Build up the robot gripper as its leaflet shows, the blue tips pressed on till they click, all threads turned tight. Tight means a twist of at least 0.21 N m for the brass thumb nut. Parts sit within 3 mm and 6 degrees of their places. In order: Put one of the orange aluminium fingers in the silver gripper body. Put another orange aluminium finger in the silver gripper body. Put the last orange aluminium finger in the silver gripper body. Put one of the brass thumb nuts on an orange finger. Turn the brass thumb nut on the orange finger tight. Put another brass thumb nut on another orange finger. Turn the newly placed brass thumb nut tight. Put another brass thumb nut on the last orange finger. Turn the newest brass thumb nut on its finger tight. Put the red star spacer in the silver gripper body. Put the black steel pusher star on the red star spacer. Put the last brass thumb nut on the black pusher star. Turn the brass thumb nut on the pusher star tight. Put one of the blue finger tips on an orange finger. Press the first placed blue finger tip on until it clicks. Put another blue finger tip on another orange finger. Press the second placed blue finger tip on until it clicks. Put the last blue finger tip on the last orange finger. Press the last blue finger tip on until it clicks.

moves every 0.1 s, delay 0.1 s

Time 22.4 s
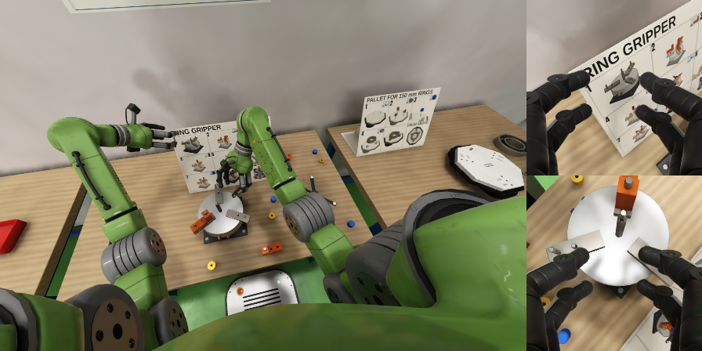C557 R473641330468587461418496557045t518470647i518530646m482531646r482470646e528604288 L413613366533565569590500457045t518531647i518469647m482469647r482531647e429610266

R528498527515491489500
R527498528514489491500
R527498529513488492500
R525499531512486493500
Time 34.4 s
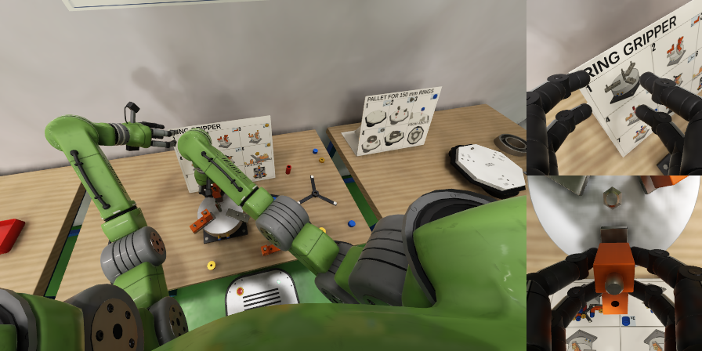C557 R455652332501600499403501477021t518482645i518519645m482519645r482481645e512602282 L414612366533565569590500457045t518531647i518469647m482469647r482531647e429610266

R501512499 L502499499
R501511499
R501507499
hold
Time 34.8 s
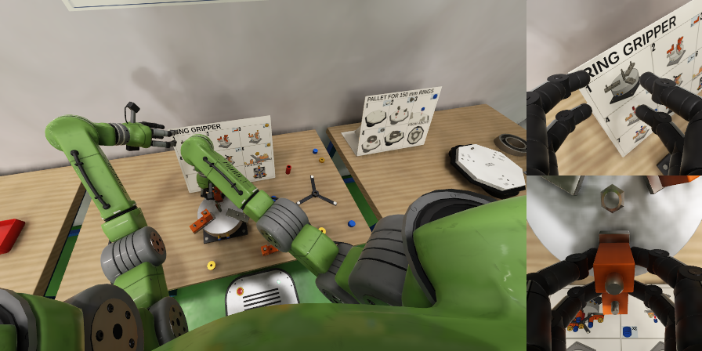C557 R455658332501600499403501477021t518482645i518519645m482519645r482481645e513605282 L414612366533565569590500457045t518531647i518469647m482469647r482531647e429610266

hold
Rt500517493i500475489m500476490r500524490
Rt500506498i500491497m500491497r500509497
Rt500499500i500501500m500501500r500499500
Rt500499500i500501500
Rt500499500i500501500m500501500r500499500
Rt500498500i500502500m500501500r500499500
Rt500494500i500505500m500506500r500495500
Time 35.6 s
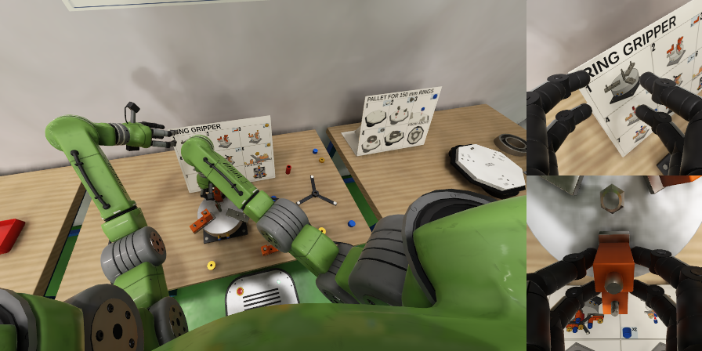C557 R455658332501600499403500477026t518479646i518522646m482521645r482479646e513605282 L414612366533565569590500457045t518531647i518469647m482469647r482531647e429610266

Rt500493500i500507500m500508500r500492500
Ri500505501m500506501r500494501
hold
hold
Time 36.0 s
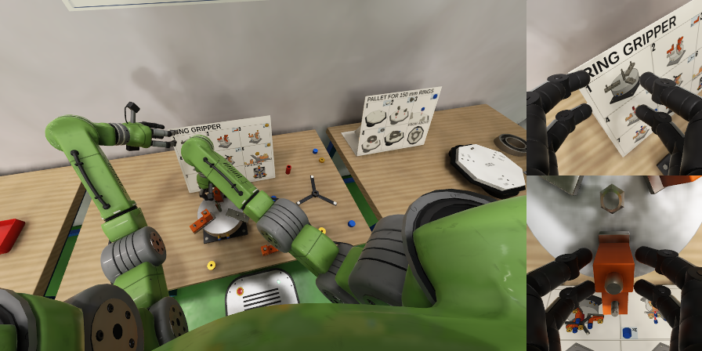C557 R455658332501600499403500477040t518472646i518528646m482529646r482472646e513605282 L414612366533565569590500457045t518531647i518469647m482469647r482531647e429610266

hold
hold
Rt500499501
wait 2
R502489499
R502478499
R501468499i500501500
R501462499
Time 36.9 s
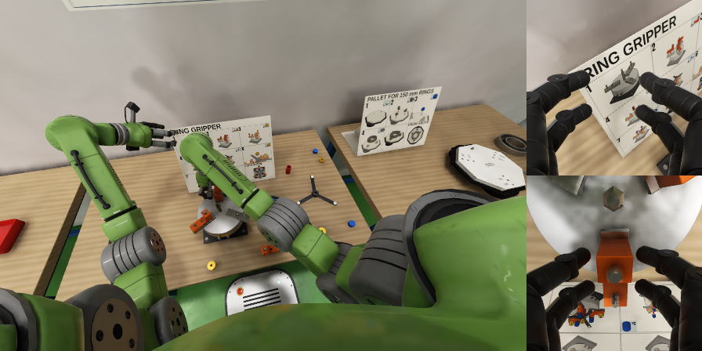C557 R455655332500600500403500477041t518471647i518528647m482529646r482472647e513603282 L414612366533565569590500457045t518531647i518469647m482469647r482531647e429610266

R501462500
R502466500
R502474499
R501482499
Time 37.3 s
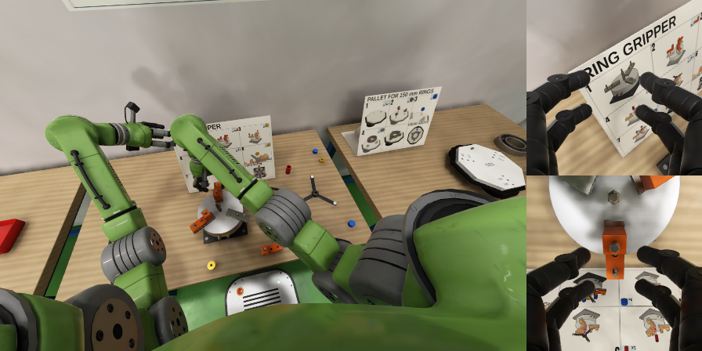C557 R455640332500600500403500477042t518471647i518529647m482529646r482472647e512593283 L414612366533565569590500457045t518531647i518469647m482469647r482531647e429610266

R501490499
hold
hold
hold
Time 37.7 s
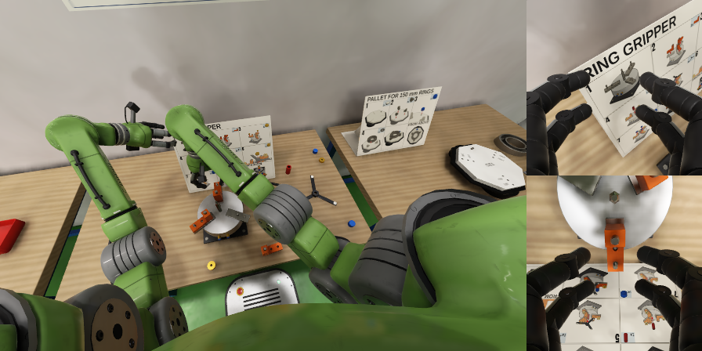C557 R455633332501600499403500477042t518471647i518529647m482529646r482472647e512590283 L414612366533565569590500457045t518531647i518469647m482469647r482531647e429610266

B498498500
B491492500
B481483501
B471474501
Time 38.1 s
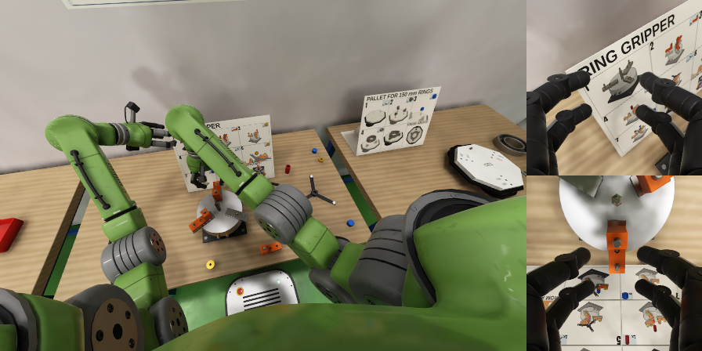C557 R456634331501600499403501477042t518471647i518529647m482529646r482472647e513590282 L414613366533565569590499457045t518531647i518469647m482469647r482531647e430610265

B463467501
B457462501
B453459502
B453459502
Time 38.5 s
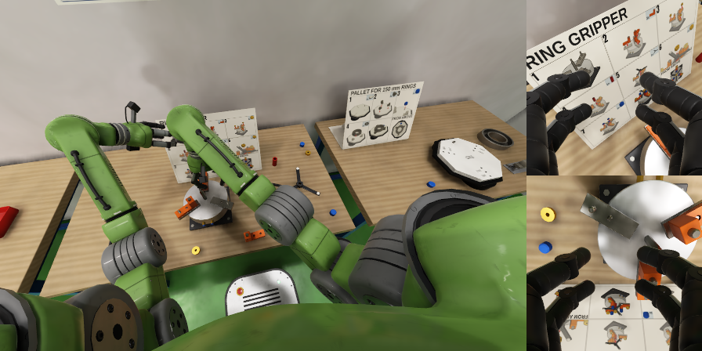C557 R456633332500600500403500477042t518471647i518529647m482529646r482472647e510590285 L415611366532564569590500457045t518531647i518469647m482469647r482531647e427610268

B455460501
B460464501
B465469501
B473477501
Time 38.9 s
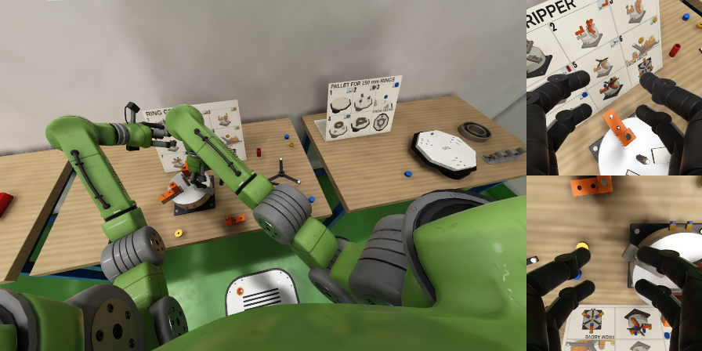C557 R455633333501600499403500477042t518471647i518529647m482529646r482472647e509590286 L413612367532565569591500457045t518531647i518469647m482469647r482531647e426610268

B483485501
B493494500
hold
hold
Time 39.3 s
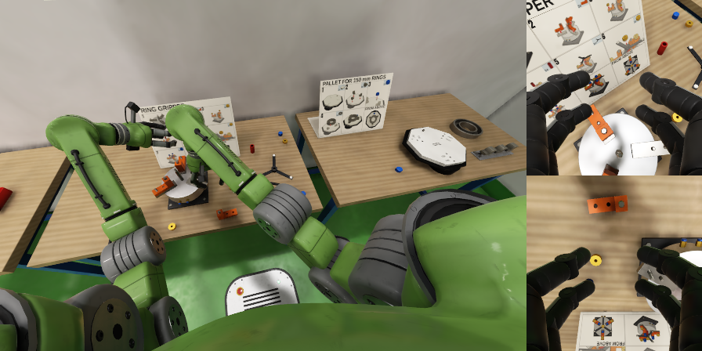C556 R454633333500600500403500477042t518471647i518529647m482529646r482472647e509590285 L413611367532565569591501458045t518531647i518469647m482469647r482531647e427610268

hold
hold
hold
hold
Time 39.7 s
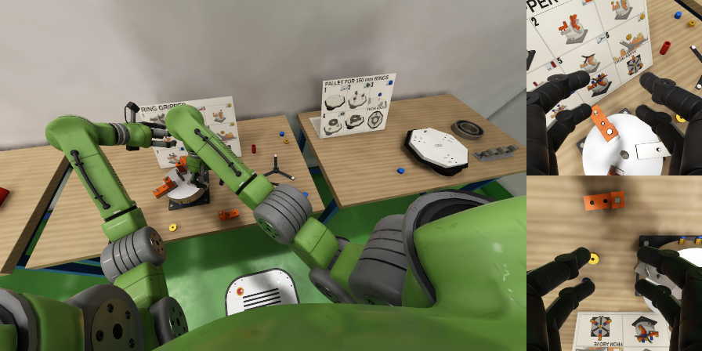C557 R456634332501600499403501477042t518471647i518529647m482529646r482472647e512590283 L414612366533565569590500457045t518531647i518469647m482469647r482531647e430610265

hold
hold
hold
R501502499497504500500t500499500i500501500m500502500r500498500
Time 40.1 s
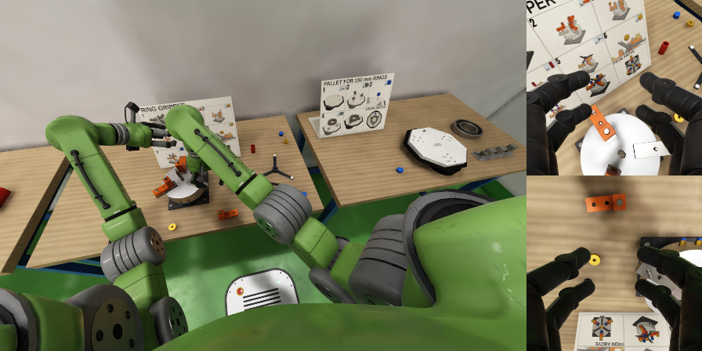C557 R455634332501600499403500477042t518471647i518529647m482529646r482472647e511590283 L414612366532565569590500457045t518531647i518469647m482469647r482531647e429610266

R503504496495509500500e498500506
R504506495493513500500e498502508
R503508495491515500500e498501509
R502508495490515500500e499500510
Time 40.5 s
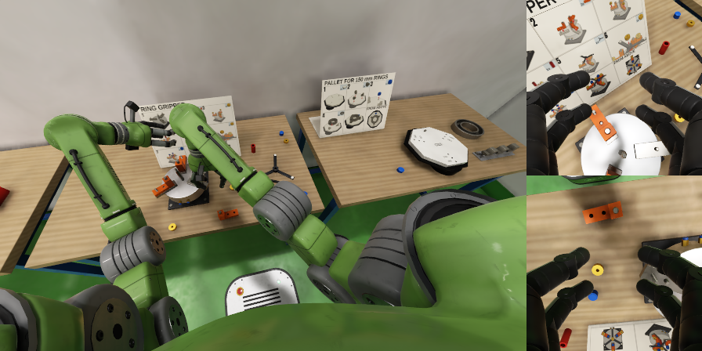C557 R456635331500600491400500492044t518470647i518530647m482531646r482470647e511589285 L414611366533565569590500457045t518531647i518469647m482469647r482531647e429610266

R503509496491515500500e501502509
R503509496491516501500e503506507 Le499499501
R503508495490516502500e504506507
R504508495490516502500
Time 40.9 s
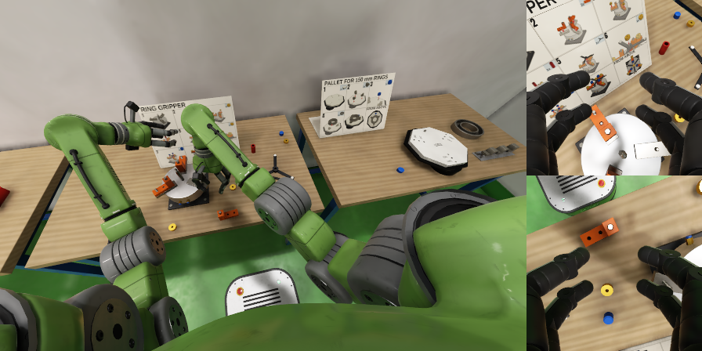C557 R456639329497598479401500512044t518470647i518530647m482531646r482470647e512590288 L414611366533565569590500457045t518531647i518469647m482469647r482531647e429609266

R504508495491515503500
R504509495491515504500
R503509494491516504500
R503509495492516504500
